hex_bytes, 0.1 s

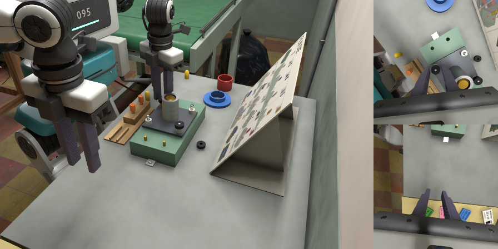R -184 390 394, 0 100 0, 92 0 -39, 35. L -64 485 764, 0 100 0, 74 0 -68, 35. Base. Camera 577, 1 61 79, 100 -2 0

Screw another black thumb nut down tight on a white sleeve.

800800800800800800B9D800800800800800800FFB800800800
